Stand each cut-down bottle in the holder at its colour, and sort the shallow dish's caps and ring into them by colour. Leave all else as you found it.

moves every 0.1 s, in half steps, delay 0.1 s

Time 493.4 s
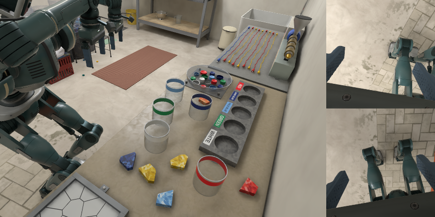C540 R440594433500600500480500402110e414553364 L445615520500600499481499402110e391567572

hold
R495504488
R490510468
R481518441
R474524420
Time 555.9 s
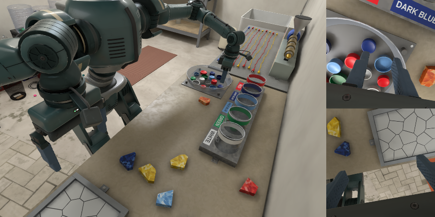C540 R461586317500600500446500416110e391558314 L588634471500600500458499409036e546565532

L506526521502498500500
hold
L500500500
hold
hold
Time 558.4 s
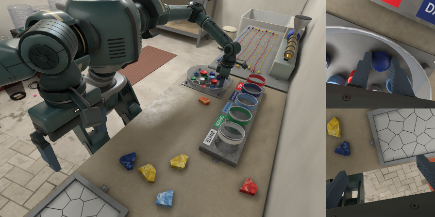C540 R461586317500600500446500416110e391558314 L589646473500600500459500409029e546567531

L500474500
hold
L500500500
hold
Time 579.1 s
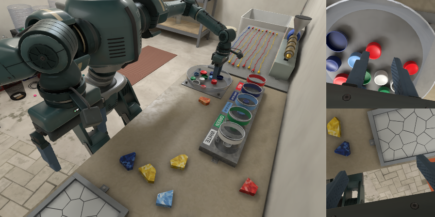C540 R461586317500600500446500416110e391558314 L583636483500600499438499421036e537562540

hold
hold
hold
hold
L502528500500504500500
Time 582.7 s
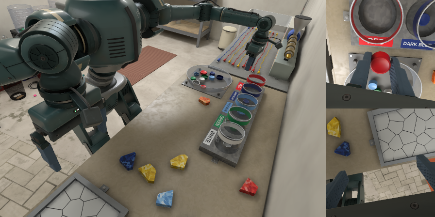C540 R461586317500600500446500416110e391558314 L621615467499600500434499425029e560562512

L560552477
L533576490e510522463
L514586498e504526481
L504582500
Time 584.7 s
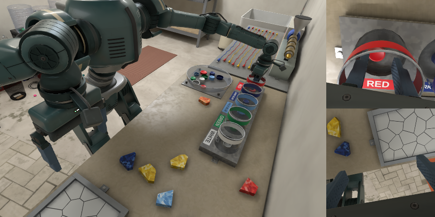C540 R461586317500600500446500416110e391558314 L629635464500600500434500425036e564570500

L496402502
L472412517e489462544
L446432534e472468576
L425470549
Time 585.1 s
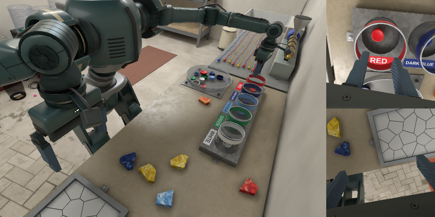C540 R461586317500600500446500416110e391558314 L624616468501600500434500425036e561562510

L412502556
L408524557
L408536557
L412544554
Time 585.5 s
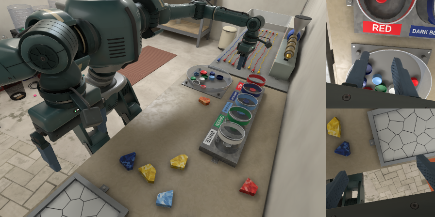C540 R461586317500600500446500416110e391558314 L604619480501600500434501425036e547562530

L415550552
L419556551
L425560547
L442556537
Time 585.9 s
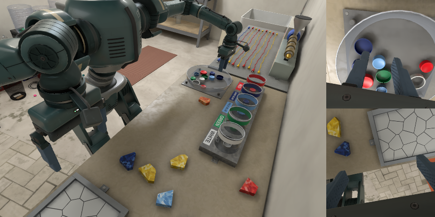C540 R461586317500600500446500416110e391558314 L587631491500600500434500425036e533561543

L463546524
L483526510
L494510503
hold
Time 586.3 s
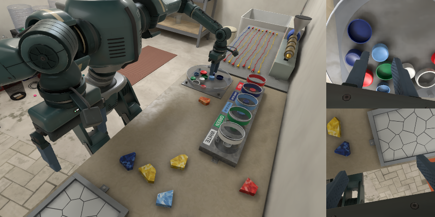C540 R461586317500600500446500416110e391558314 L582637494500600499434500425036e530560545

hold
L500528502
L502552502
L502546502
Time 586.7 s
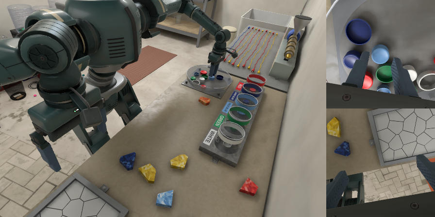C540 R461586317500600500446500416110e391558314 L582643495500600500434500425036e531561544

L500522500
L500506500
L500502500
hold
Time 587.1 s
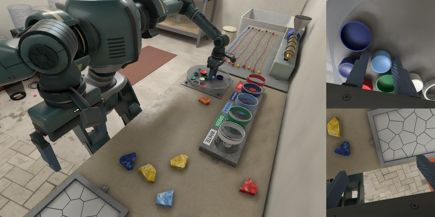C540 R461586317500600500446500416110e391558314 L582646495500600499434500425036e532561543

L500500500502500500490
hold
hold
hold
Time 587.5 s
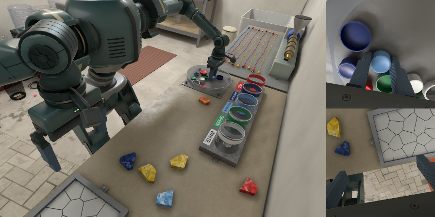C540 R461586317500600500446500416110e391558314 L582646495500600500434500425030e532561543

L500496500500502500496
L500480500
L500466500
L500474500
hold
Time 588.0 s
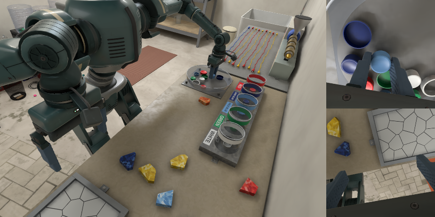C540 R461586317500600500446500416110e391558314 L582641495500600500433500425030e531560544

hold
hold
L498478498
L499456494
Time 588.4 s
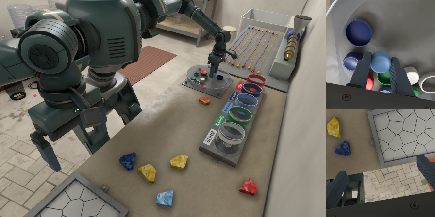C540 R461586317500600500446500416110e391558314 L582639494500600500433500425030e530560545

L507440471498498500500
L516436442498496500500
L519446419500496502500
L522458409502496500500
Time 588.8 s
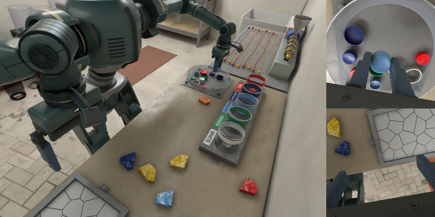C540 R461586317500600500446500416110e391558314 L584627483500600500435500424030e536561541

L524464407500494500500e566508444
L525464405500494500500e565502438
L523468405500496500500e563500432
L523472403500496500500
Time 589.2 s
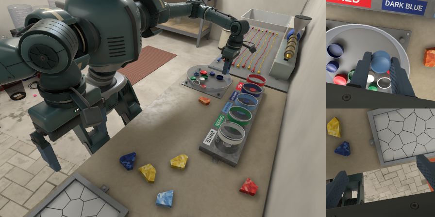C540 R461586317500600500446500416110e391557314 L589619463500600500438500421030e550562527

L523476403500496500500
L523482401500494498500
L523486399498494498500
L521490401498496500500
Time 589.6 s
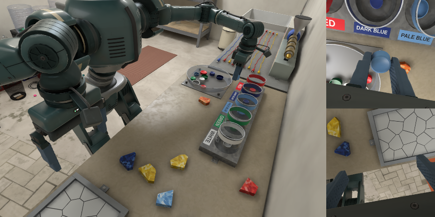C540 R461586317500600500446500416110e391558314 L594615441500600500442500419030e561563509

L521498401500496500500
L521506403500496498500
L517530422500494498500e515504424
L514558444
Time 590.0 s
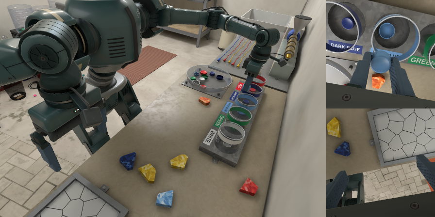C540 R461586317500600500446500416110e391558314 L598617421500600500445500417030e566564489

L509574471
L503580492498498500500
L500570502
L500554502500500500510
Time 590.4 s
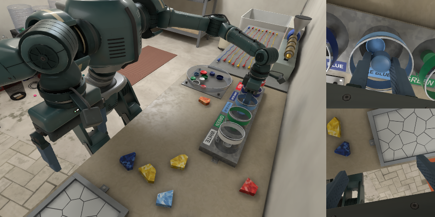C540 R461586317500600500446500416110e391558314 L599633417500600500446499416030e566570485

L500528500500500500507
hold
L500500502
hold
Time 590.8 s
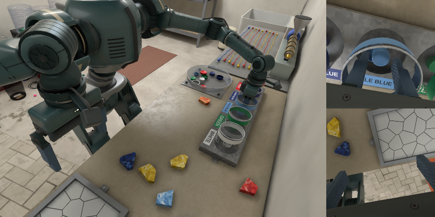C540 R461586317500600500446500416110e391558314 L599637417500600499446499416037e566572485

hold
hold
L500476500
L500448500
L498422504e503462510
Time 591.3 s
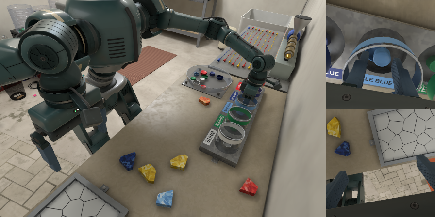C540 R461586317500600500446500416110e391558314 L599633417500600499446499416037e566570485

L496410515
L489424548
L481454581502498500500
L479480597500496500500
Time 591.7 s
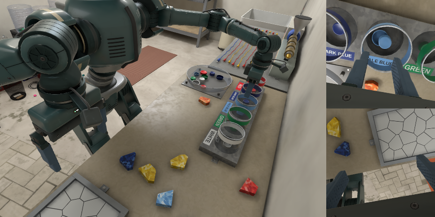C540 R461586317500600500446500416110e391558314 L598617424500600500446500416037e565563496

L478498603500494500500
L474512604
L470516604500496502500
L465520599500496502500
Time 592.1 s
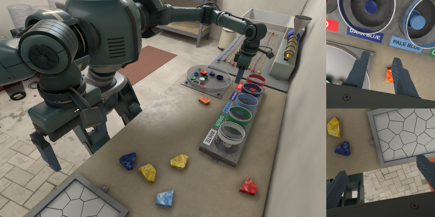C540 R461586317500600500446500416110e391558314 L592616447501600500449500414037e557564517

L459522597502494500500
L454524592502494500500
L450526590500496502500
L448528588500496502500
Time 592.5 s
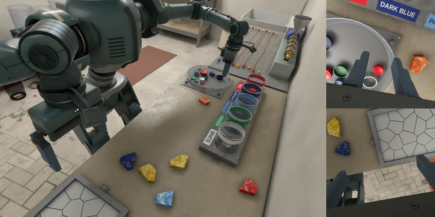C540 R461586317500600500446500416110e391558314 L583621468501600500452500412037e543562535

L446528589500496500500
L445528587500496500500
L445528587500496502500e413484552
L447532585500494502500e410486544
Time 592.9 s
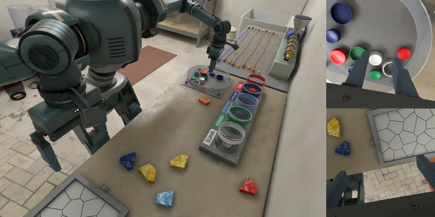C540 R461586317500600500446500416110e391558314 L572627487500600500455500411037e524558548

L451538580500494500500
L461540563
L474538539500496500500
L490524517
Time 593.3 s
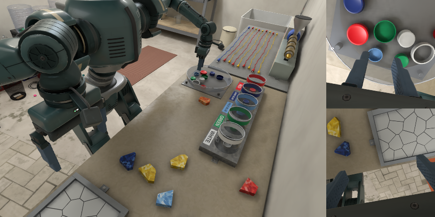C540 R461586317500600500446500416110e391558314 L562635502500600500458500409037e511555553

L499508506
hold
hold
hold
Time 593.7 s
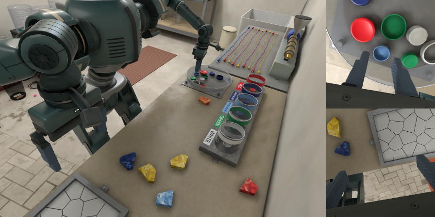C540 R461586317500600500446500416110e391558314 L561637504500600500459500409037e510554553

hold
hold
L502500498
hold
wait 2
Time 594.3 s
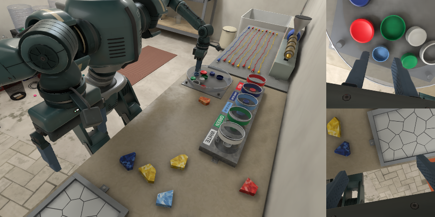C540 R461586317500600500446500416110e391558314 L562637504500600500459500409037e511555553

L498528500
L498552500502500500500
L500544500
L500524500
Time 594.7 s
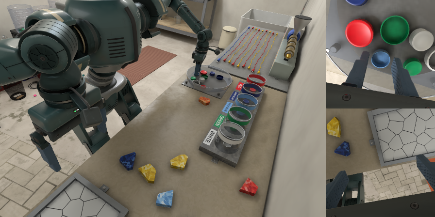C540 R461586317500600500446500416110e391558314 L561645504500600500459500409037e515555552

L500508500
hold
hold
L500500500500500500489
hold
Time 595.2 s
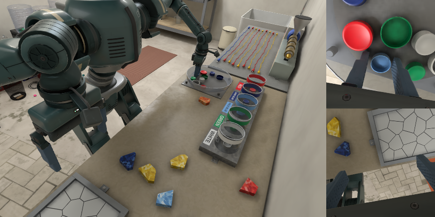C540 R461586317500600500446500416110e391558314 L561646504500600500459500409037e515555552

hold
hold
L500490500
L500472500500500500496
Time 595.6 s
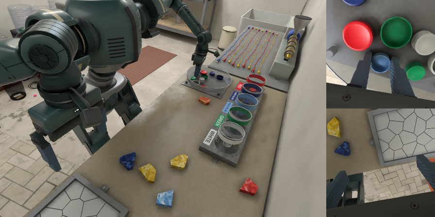C540 R461586317500600500446500416110e391558314 L561646504500600500459500409029e515555552

L500468500
L500482500
L500496500
hold
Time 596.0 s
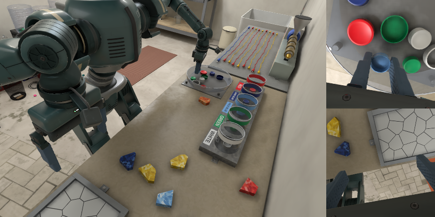C540 R461586317500600500446500416110e391558314 L561641504500600500459501409028e513554552

hold
L500476500e488506503
L503452494
L517442470498496500500
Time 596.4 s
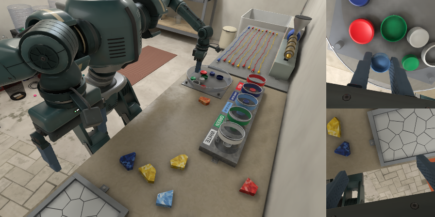C540 R461586317500600500446500416110e391558314 L562636503500600500459501409028e511555553

L534442444500494500500
L548454426500492502500
L553466417500492502500
L554472411500492500500
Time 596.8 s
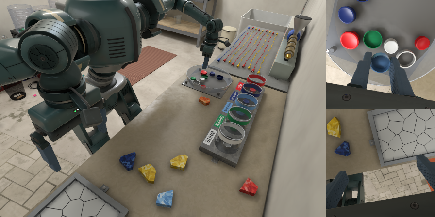C540 R461586317500600500446500416110e391558314 L571626488499600500464500407028e525559547

L556474411500492498500
L557474413500490500500
L554472411500490500500
L552474410500492498500e572506429
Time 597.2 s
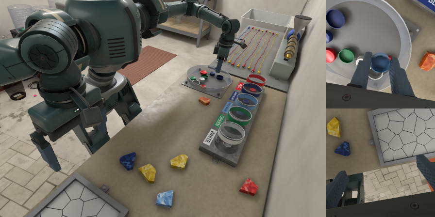C540 R461586317500600500446500416110e391558314 L583620469499600500471500404028e544563534

L548476410500492498500e566498424
L544480406500492500500
L539484403500492500500
L531488400500492498500
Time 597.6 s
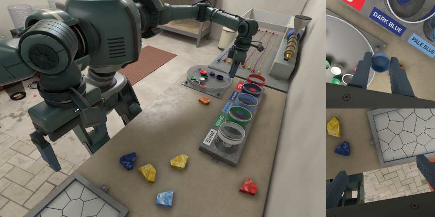C540 R461586317500600500446500416110e391558314 L592615448499600501477500403028e558563515

L525492399500492498500
L523496399498492500500
L523502401498492500500
L519526415500490498500
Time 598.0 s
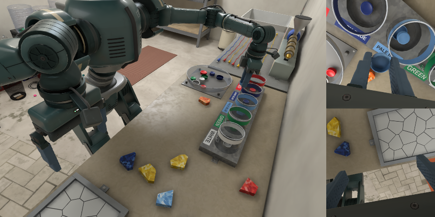C540 R461586317500600500446500416110e391558314 L597615426499600500483500401028e566564494

L515554436500492498500
L508574467e502522468
L503582492500498498500
L500572500
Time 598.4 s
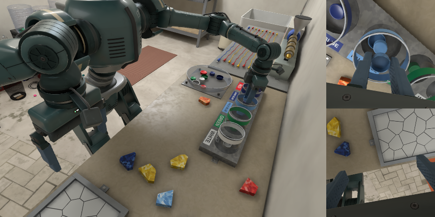C540 R461586317500600500446500416110e391558314 L599629417500600500487500401028e567569485

L500556502500498500510
L500530502500500500508
hold
L500500500
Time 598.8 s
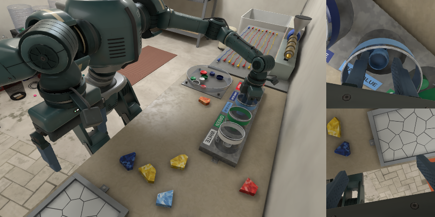C540 R461586317500600500446500416110e391558314 L599637417500600500487500401036e566572484

hold
hold
hold
L500476500
L500450500
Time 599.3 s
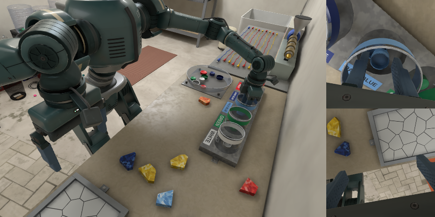C540 R461586317500600500446500416110e391558314 L599635417500600500487500401036e566572485

L498424504
L495412513500498500500
L489422544498496500500
L483450576500494502509e487474580
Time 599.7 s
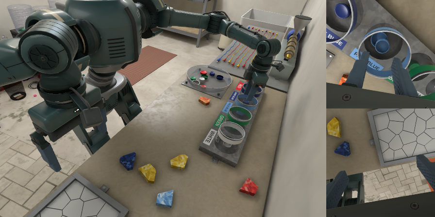C540 R461586317500600500446500416110e391558314 L598618421500600500489500401036e566565490

L481478595500490502500
L479498601500490500500
L479512601500490500500
L483516601500490502500
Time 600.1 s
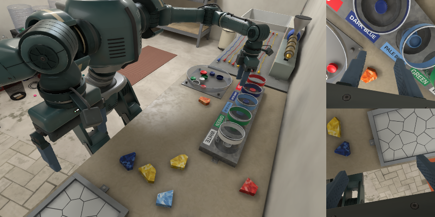C540 R461586317500600500446500416110e391558314 L594616443501600499496499400045e560564511

L487522602500490502500
L493526599500490500500
L497530601502490500500
L503532600502490502500
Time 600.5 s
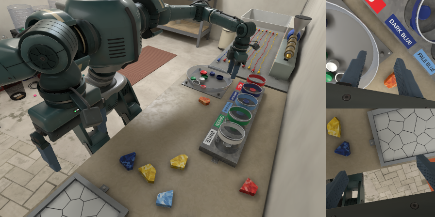C540 R461586317500600500446500416110e391558314 L592621465500600500504500400045e549564528

L505534598500490502500
L507536596500490500500
L507540594500490500500
L506544588500490500500
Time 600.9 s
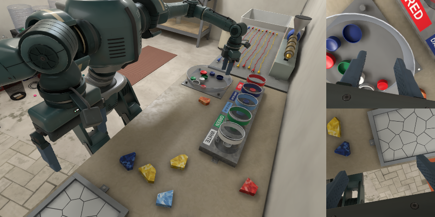C540 R461586317500600500446500416110e391558314 L594629487500600500511500401045e539563538

L506544568500490500500
L503540544500490500500
L502524520
hold
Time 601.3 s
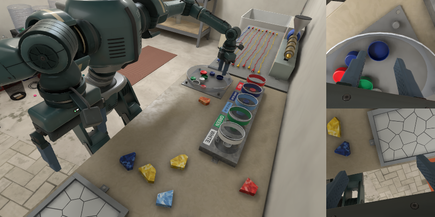C540 R461586317500600500446500416110e391558314 L595637497499600499517499402045e536562541

hold
hold
hold
L500528500500492500500
L500552502502486500500
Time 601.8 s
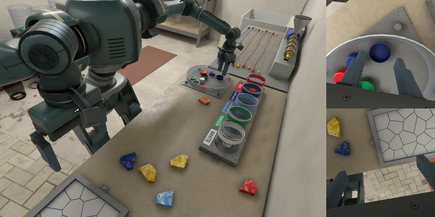C540 R461586317500600500446500416110e391558314 L595639497500600500520500402045e536562540

L500546504
L500522502500498498500
L500508500
hold
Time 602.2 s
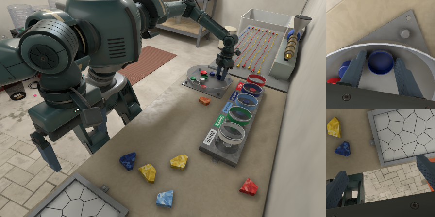C540 R461586317500600500446500416110e391558314 L594646498500600500523500403045e538563539

L500500500
L500500500500500500490
hold
hold
hold
